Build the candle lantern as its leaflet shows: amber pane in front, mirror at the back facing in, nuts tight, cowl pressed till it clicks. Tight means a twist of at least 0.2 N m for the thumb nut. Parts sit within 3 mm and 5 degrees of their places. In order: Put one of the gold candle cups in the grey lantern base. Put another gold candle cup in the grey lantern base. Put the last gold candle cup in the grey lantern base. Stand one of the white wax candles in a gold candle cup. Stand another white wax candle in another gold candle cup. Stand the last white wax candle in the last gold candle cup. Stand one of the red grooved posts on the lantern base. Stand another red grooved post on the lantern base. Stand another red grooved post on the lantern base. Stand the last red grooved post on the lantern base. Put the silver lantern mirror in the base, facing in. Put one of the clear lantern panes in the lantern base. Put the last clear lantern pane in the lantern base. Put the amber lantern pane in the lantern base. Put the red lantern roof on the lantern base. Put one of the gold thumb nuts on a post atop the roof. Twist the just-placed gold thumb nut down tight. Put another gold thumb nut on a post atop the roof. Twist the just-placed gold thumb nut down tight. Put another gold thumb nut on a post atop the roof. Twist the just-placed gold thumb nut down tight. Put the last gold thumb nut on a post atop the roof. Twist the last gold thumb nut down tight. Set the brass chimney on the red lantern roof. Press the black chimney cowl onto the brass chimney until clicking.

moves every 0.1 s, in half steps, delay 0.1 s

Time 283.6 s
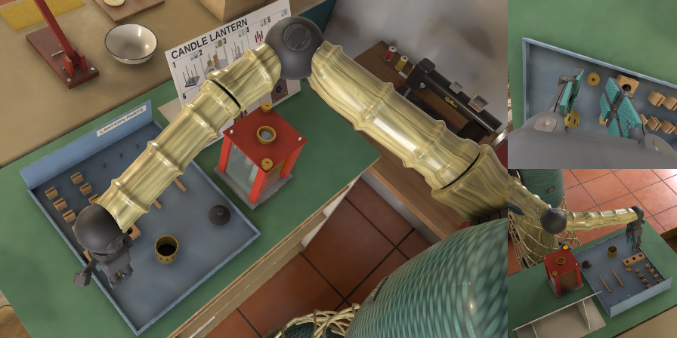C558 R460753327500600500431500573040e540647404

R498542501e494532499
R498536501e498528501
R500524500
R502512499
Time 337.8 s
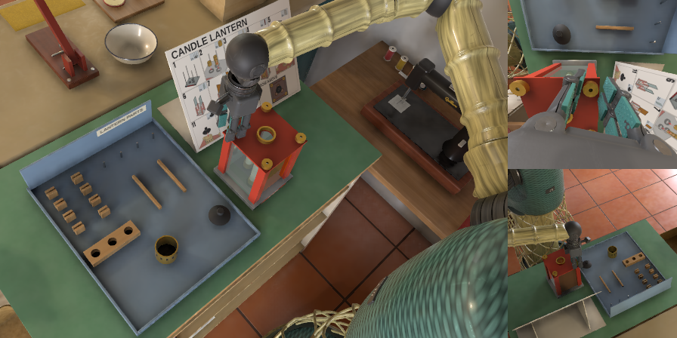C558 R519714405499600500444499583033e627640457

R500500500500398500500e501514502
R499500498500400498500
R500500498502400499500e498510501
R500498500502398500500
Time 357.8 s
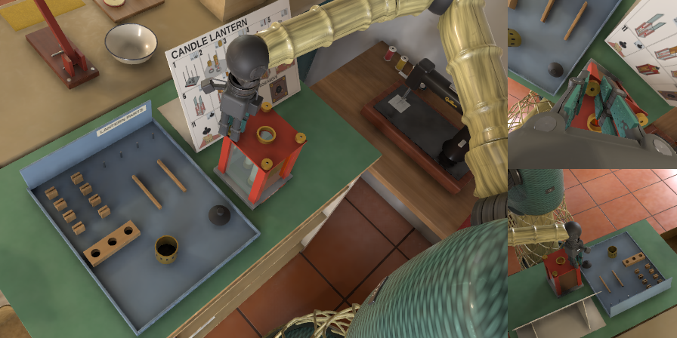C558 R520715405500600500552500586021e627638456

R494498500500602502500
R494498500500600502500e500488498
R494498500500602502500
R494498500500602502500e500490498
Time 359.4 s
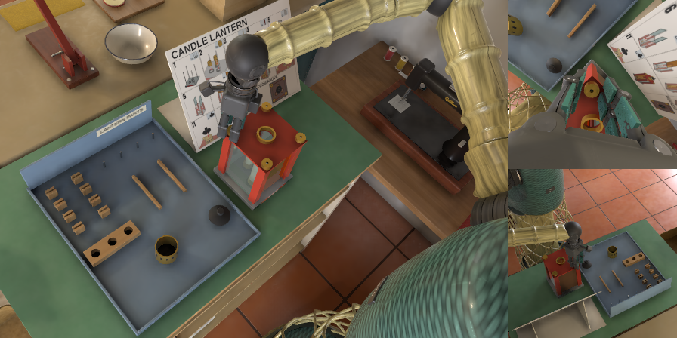C558 R520715405499600500520500598033e627639457

R500498500502400500500
R500500500502400500500e501510502
R500498498502398500500
R499500498500398500500e500512502
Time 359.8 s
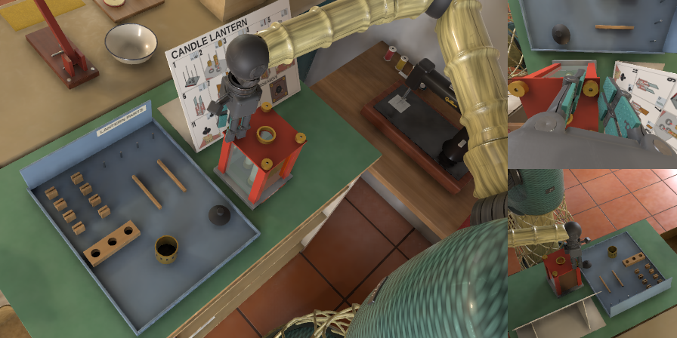C558 R520715405499600500445499583033e627641457

R498500500500400498500
R500500500502400499500e500510502
R500498498502398500500
R500500498500398500500e503512503
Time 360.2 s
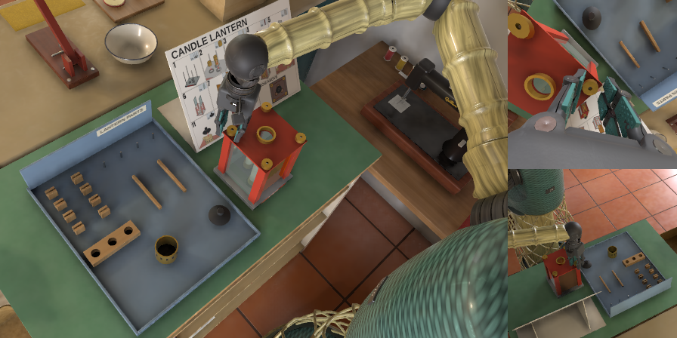C558 R519715405499600500402499521033e627643457

R500500500500398500500
R500500500502398500500e500508500
R499498498502398500500e501512502
R500500498502400499500
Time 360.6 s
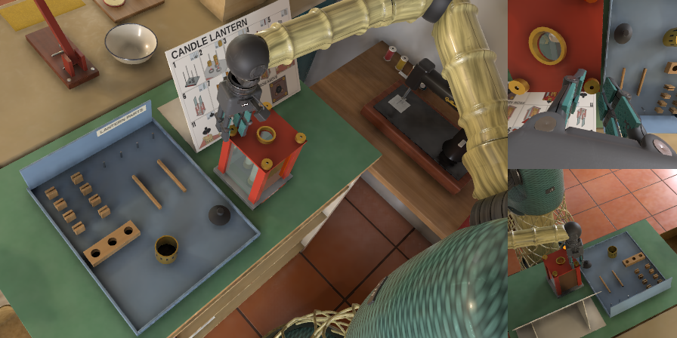C558 R520715405499600500416499445033e628644458

R500500500502426499500
R499500498500468500500e498504500
hold
hold
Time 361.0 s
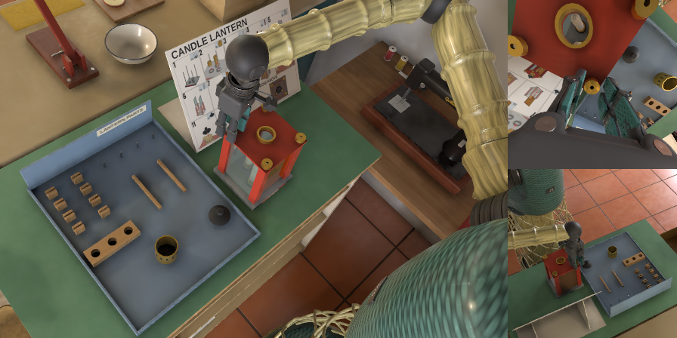C558 R519715405499600500447500415033e627645458

R500498500500508500485
R500498500500542500500e500500500
R500500500500578500500
R499500498500594502500e500496500
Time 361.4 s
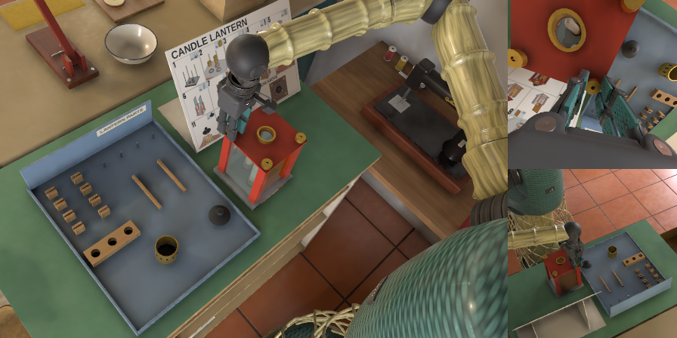C558 R520715406499600501430500429023e627646458

R497500497498598501500
R497500497498600501493e499490498
R497500497500598502504e499492498
R495500497500598502500e500498500
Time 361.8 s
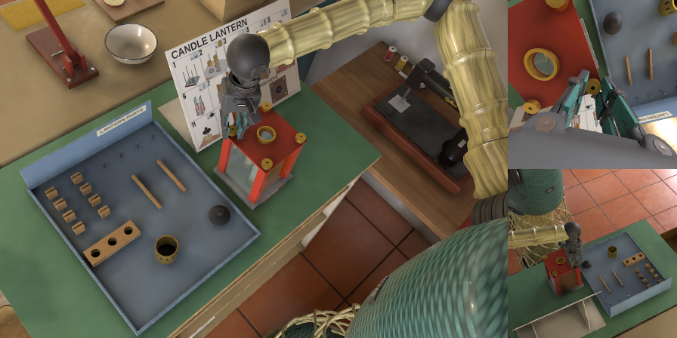C558 R520715406500600500400500496023e628644458

R495500497498598501500
R493500496498590501500e497490497
R493500496500576502500e500498500
R492498498500568502500e498500500
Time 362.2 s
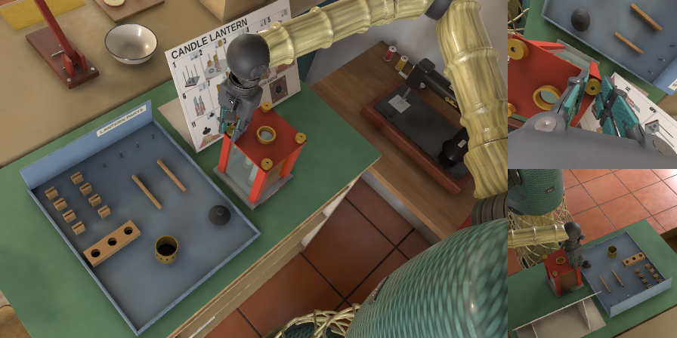C558 R520715406500600500421500561023e627642457

R492498498500564502500e500496500
R492498498500564502500e497490497
R492498498500564502500e499490498
R494498499500564502500e502498500
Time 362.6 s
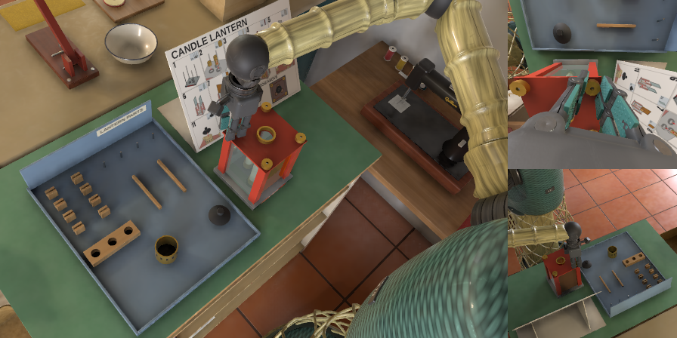C558 R520715405500600500459500591022e627641457

R494498500501564502505
R494498500501564502500
R494500500500564502500e500494498
R494500500500564502500
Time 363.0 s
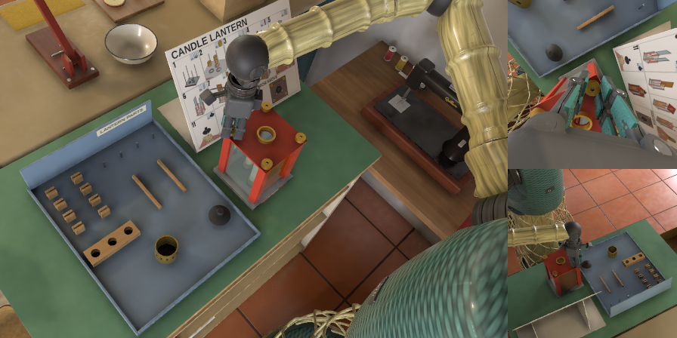C558 R520715405500600500507500600022e627639457

R496498501500564502500e502500500
R496498501500552502500
R498500500500484500500
hold
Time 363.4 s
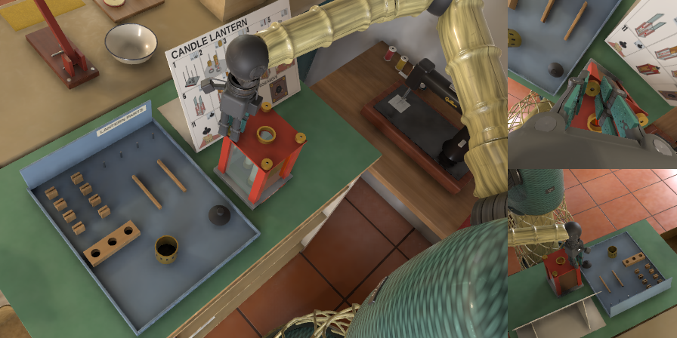C558 R520715405500600500541500591022e627639457

hold
hold
hold
R498500500500500500490
hold
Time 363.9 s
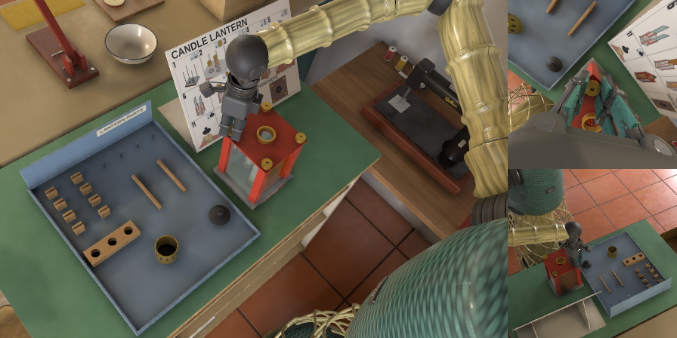C558 R520715405500600500530500595021e627638457

hold
hold
R498500500500502500500
R498500500500512500500
R498500500500524500500
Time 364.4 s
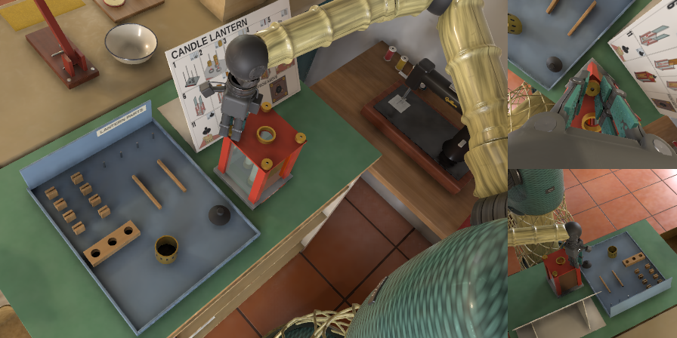C558 R520715405501600500531500595021e627638457

R498500500500528500500
R498500500502526500500e500502500
R498500500502516500500
hold
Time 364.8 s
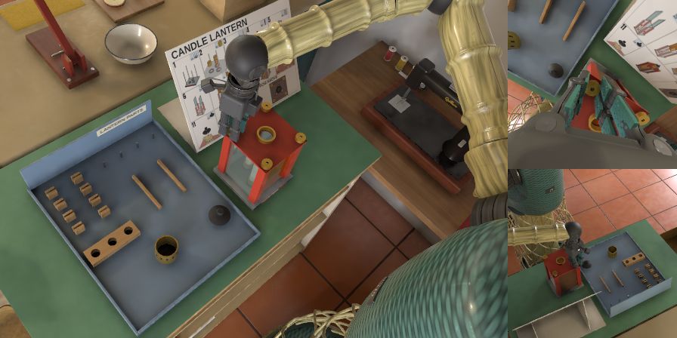C558 R520715405501600501547499588021e627638456

hold
R498500500500502500514
hold
hold
hold
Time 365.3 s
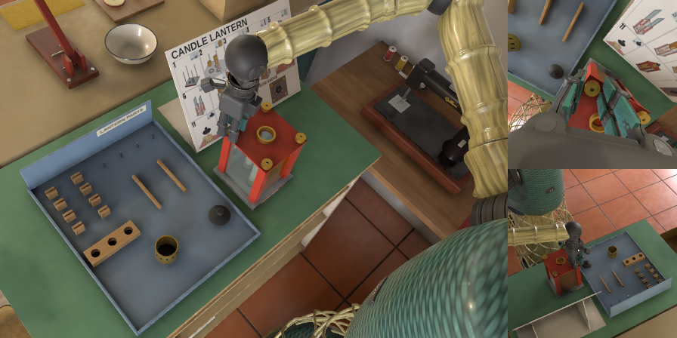C558 R520715405501600500548499588035e626638456

R500492498
R498470493
R490456481500500500505
R476460457500498500500e466478489
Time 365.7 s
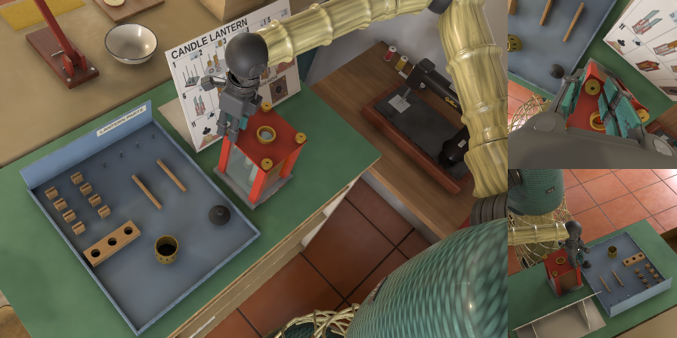C558 R520713405501600500548499588035e627636456

R465480434500496500509e442486486
R457506423500496500500e426490482
R456526421500496500505e420498480
R456532421500496502500e417506477
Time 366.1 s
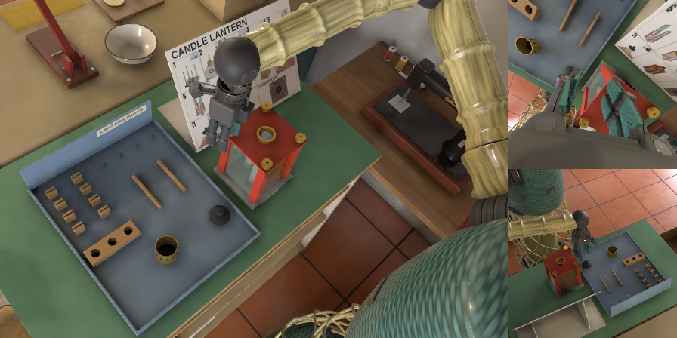C558 R513708392501600501546499589045e615632453

R458534420500496502505e419508476
R458532420500496502500e417508471
R458532420500496500505e417510469
R456532419500496500500e418510465
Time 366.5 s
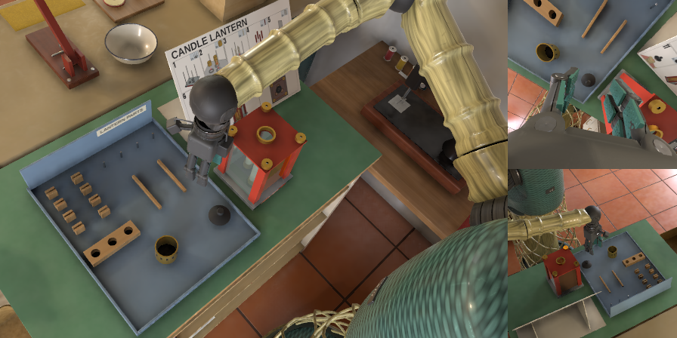C558 R504715374500600501544499590056e596633447

R456534421500496502504e421512462
R458534421500494502500e421516460
R461538424500494502504e424522458
R465552434e433530463
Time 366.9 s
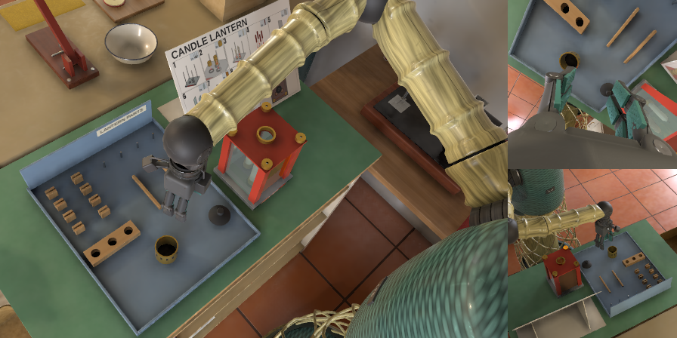C558 R494723357500600501540499592065e578636438

R472568448500498502500e442536467
R481570469e462536480
R491562485e478536490
R499542496
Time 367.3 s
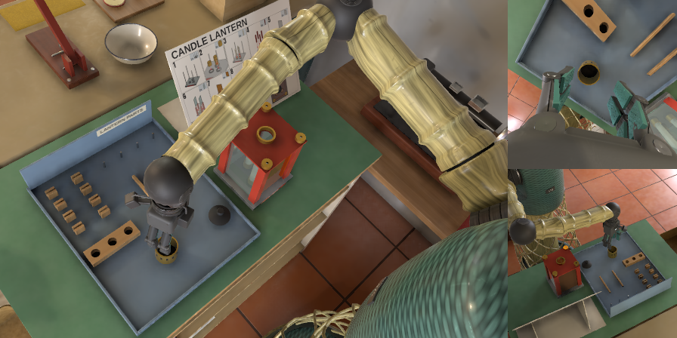C558 R488737345500600501539499592069e565643430

R502522500
R500508500
hold
hold
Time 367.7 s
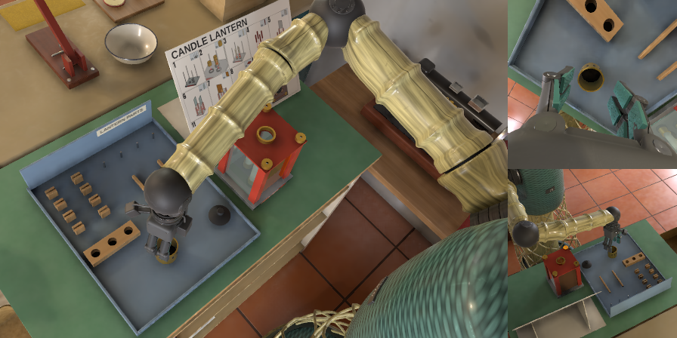C558 R488743344499600501539500592069e563647430

hold
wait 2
Re495466488
Re491434477
Re489428470
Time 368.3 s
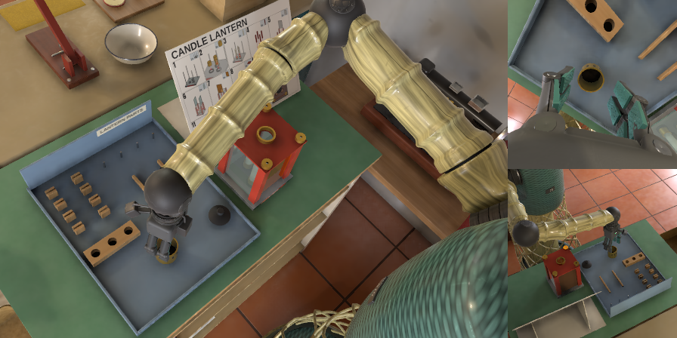C558 R488743344499600501539500592069e563644429

Re487434468
Re490432467
Re489432462
Re489436460
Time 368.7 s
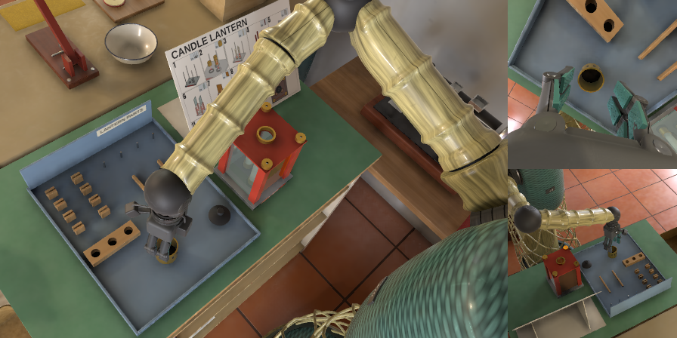C558 R488743344499600501539500592069e560625419

Re488438456
Re487438452
Re487444452
Re492462465
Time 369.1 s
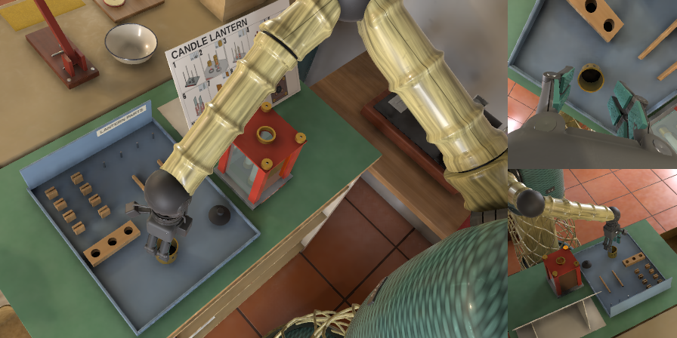C558 R488743344499600501539500592069e558614412

hold
hold
hold
hold
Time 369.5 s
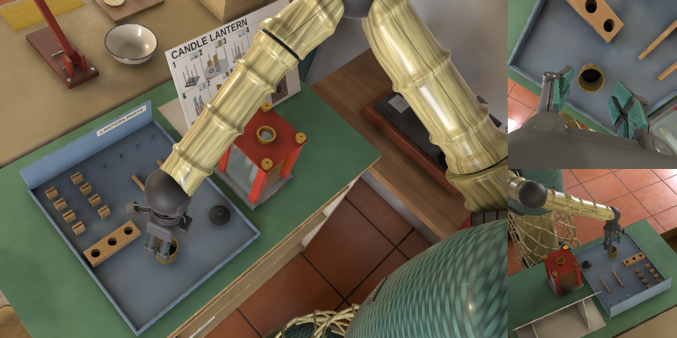C558 R488743344499600501539500592069e557609407

hold
R500518498498500500500
R501538496
R499548496499500498500
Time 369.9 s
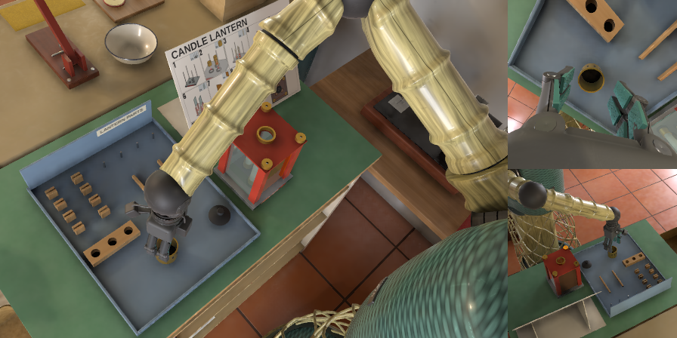C558 R488746344500600500539500592069e556612407

R499546498
R500542498e484526500
R502536500e487524501
R502524500
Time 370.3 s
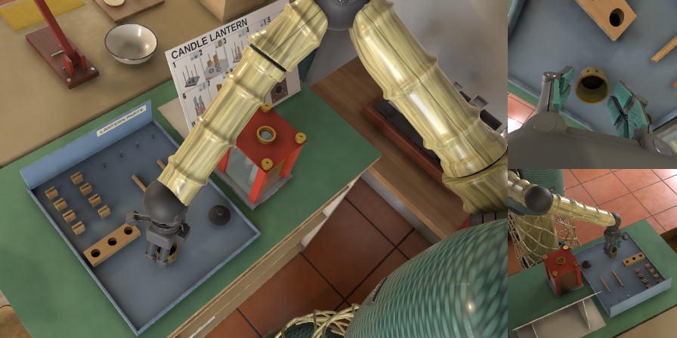C558 R488754344501600500539500592069e552616406

R500512500
R499504498
hold
R500500500
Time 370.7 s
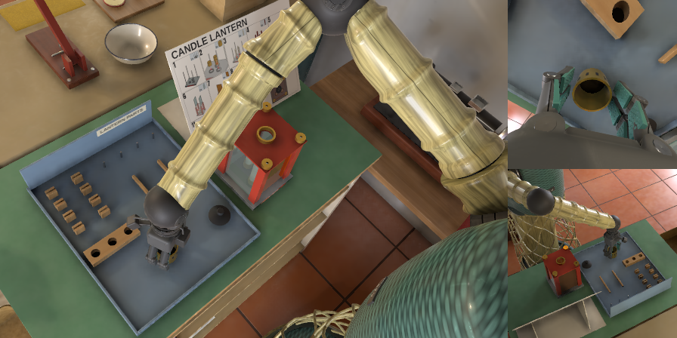C558 R488758344501600500539500592069e551618406

R500500502500500500478
hold
hold
hold
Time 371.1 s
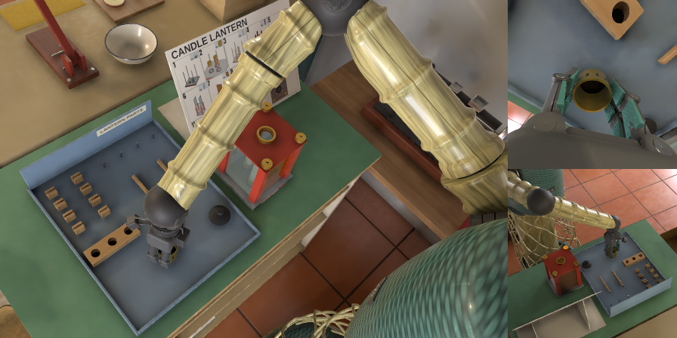C558 R488758344501600500539500592052e551619406

R500496498
R500482498500500500492
R500464498
R500458500e518478509
R502462500e516484510
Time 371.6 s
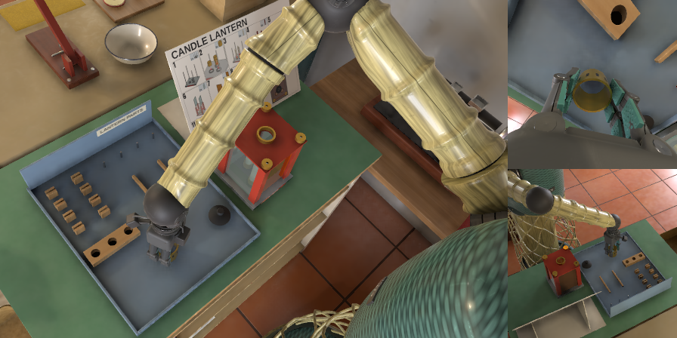C558 R488755344501600500539500592052e552616406

R502480500
hold
R499498498
hold
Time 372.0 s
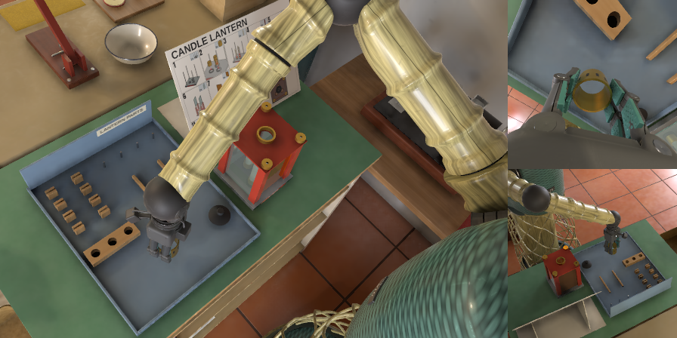C558 R488750344501600500539500592052e554614407

R500494500
R502470500
R505440503
R515418514e549456520
